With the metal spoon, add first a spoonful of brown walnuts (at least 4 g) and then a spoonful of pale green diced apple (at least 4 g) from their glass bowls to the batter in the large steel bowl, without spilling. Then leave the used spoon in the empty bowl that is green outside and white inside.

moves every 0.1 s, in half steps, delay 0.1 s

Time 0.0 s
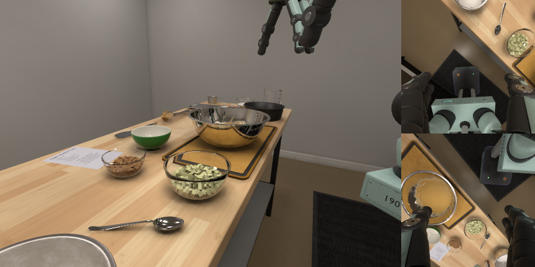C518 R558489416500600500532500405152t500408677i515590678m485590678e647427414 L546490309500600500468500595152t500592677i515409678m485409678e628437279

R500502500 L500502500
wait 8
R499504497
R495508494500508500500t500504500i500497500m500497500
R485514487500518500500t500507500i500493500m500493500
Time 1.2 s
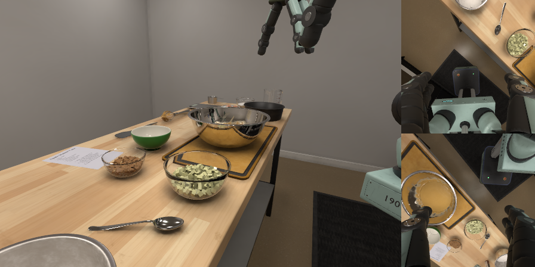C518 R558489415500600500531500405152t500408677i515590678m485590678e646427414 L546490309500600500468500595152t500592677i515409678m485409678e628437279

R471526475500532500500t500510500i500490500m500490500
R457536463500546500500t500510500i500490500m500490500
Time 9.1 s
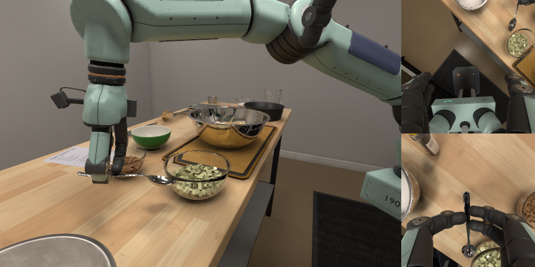C518 R456548350486599498479499598002t500486658i515509660m485512660e552483377 L546490309500600500468500595152t500592677i515409678m485409678e628437279

R449456567502454526500e509476564
R444472568498446530500
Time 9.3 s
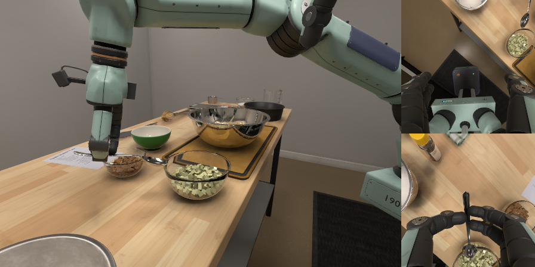C518 R452542357478598497465496594002t500486658i515509660m485512660e553481383 L546490309500600500468500595152t500592677i515409678m485409678e628437279

R445482562493440534500
R452488552488438535500
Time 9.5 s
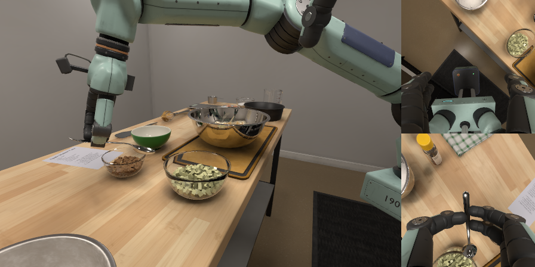C518 R445539364469595491448491585002t500486658i515509660m485512660e554479392 L546490309500600500468500595152t500592677i515409678m485409678e628437279

R468492539485440533500
R484492528482442529500
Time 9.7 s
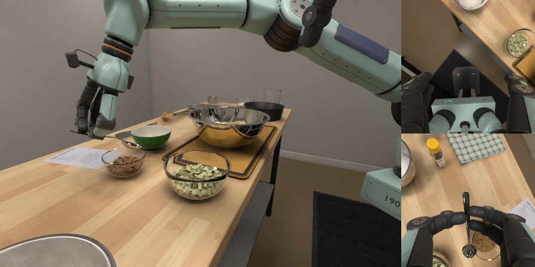C518 R440538369461590479431487571002t500486658i515509660m485512660e555479402 L546490309500600500468500595152t500592677i515409678m485409678e628437279

R502492521477444526500
R519494518474446521500
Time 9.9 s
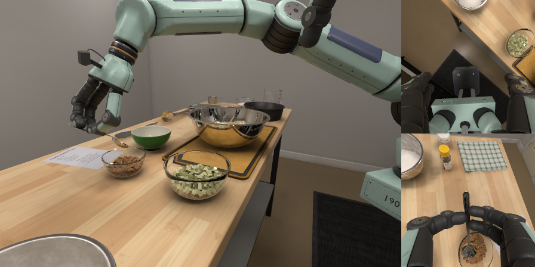C518 R439536371458584465419484556002t500486658i515509660m485512660e556481411 L546490309500600500468500595152t500592677i515409678m485409678e628437279

R531494519471448517500
R544494518469448513500
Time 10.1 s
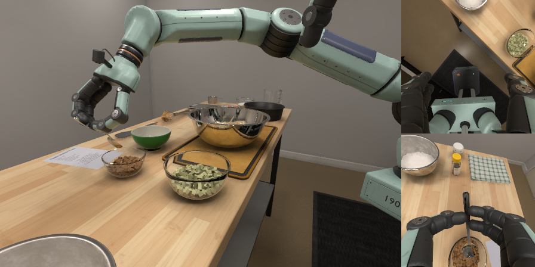C518 R442535372461577450411482542002t500486658i515509660m485512660e557485419 L546490309500600500468500595152t500592677i515409678m485409678e628437279

R551492518470450511500
R546496515475462507500
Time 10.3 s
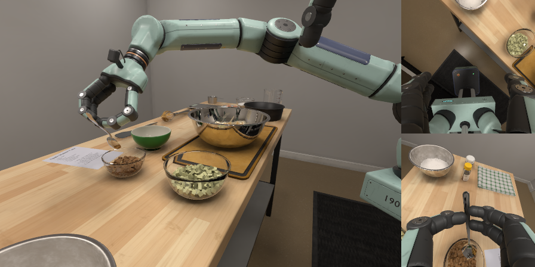C518 R447534374468570436405481526002t500486658i515509660m485512660e558489425 L546490309500600500468500595152t500592677i515409678m485409678e628437279

R532498510483476503500
R516502501
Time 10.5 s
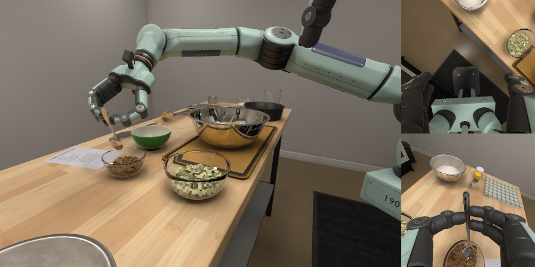C518 R451533376474564427403480517002t500486658i515509660m485512660e558492427 L546490309500600500468500595152t500592677i515409678m485409678e628437279

hold
hold
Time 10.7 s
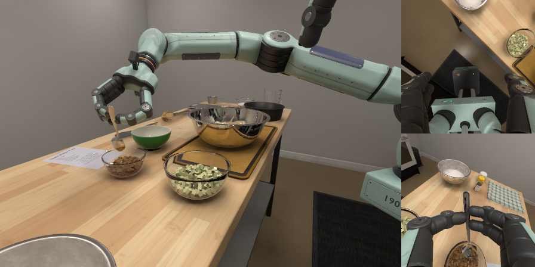C518 R452533376476562426403480514002t500486658i515509660m485512660e558493427 L546490309500600500468500595152t500592677i515409678m485409678e628437279

hold
hold
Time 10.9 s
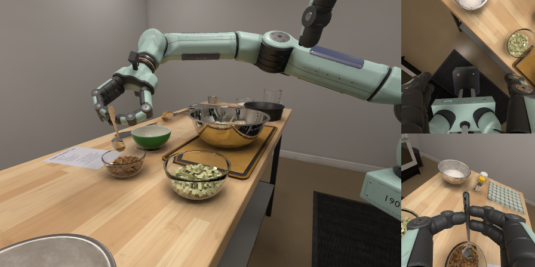C518 R452533376476562425403480514002t500486658i515509660m485512660e558493427 L546490309500600500468500595152t500592677i515409678m485409678e628437279

hold
R503504499
hold
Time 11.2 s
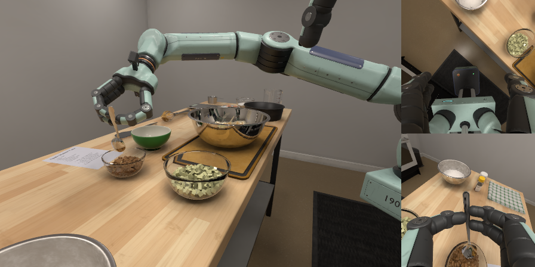C518 R452533375476562425403480514002t500486658i515509660m485512660e558493427 L546490309500600500468500595152t500592677i515409678m485409678e628437279

hold
R501502498i500498499m500497498
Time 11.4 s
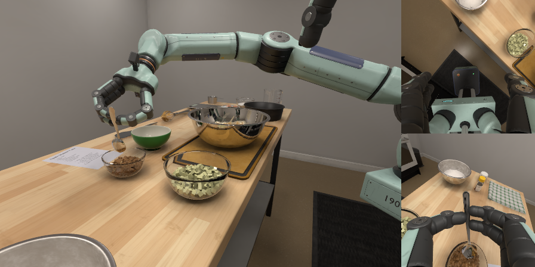C518 R453533376476562425403480514002t500486658i515509660m485512660e558493428 L546490309500600500468500595152t500592677i515409678m485409678e628437279

hold
hold
R502508501498498499500
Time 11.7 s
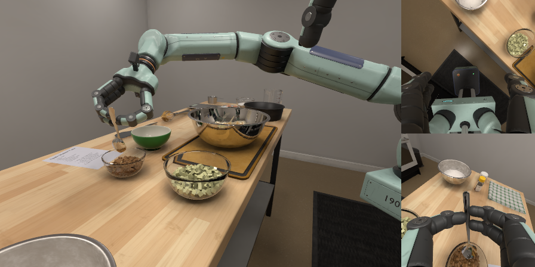C518 R453534375476562425403480514002t500486658i515509660m485511659e558493428 L546490309500600500468500595152t500592677i515409678m485409678e628437279

R504518501498496496500
R506534502497496493500
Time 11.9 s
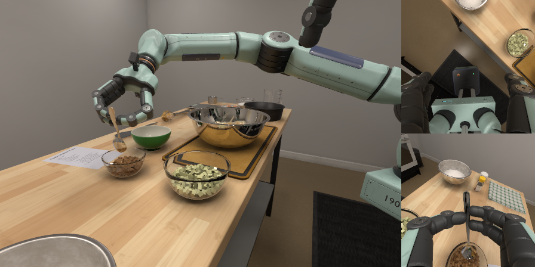C518 R453534376478562425403481514002t500486658i515509660m485512659e557494427 L546490309500600500468500595152t500592677i515409678m485409678e628437279

R508544503496494492500
R507548505496494492500
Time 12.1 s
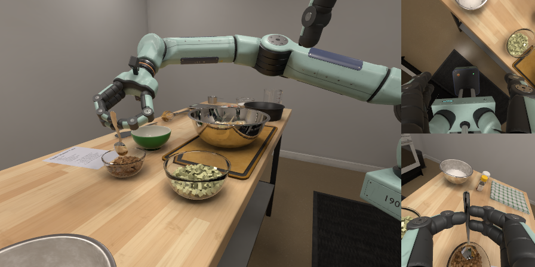C518 R454538376480562424402484512002t500486658i515509660m485511659e556498427 L546490309500600500468500595152t500592677i515409678m485409678e628437279

R504544505
R502538504504496501500
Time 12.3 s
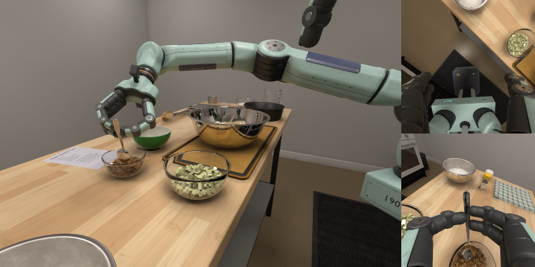C518 R454543376484561422401487510002t500486658i515509660m485511659e554501426 L546490309500600500468500595152t500592677i515409678m485409678e628437279

R505534503511494505500
R507534500517492507500
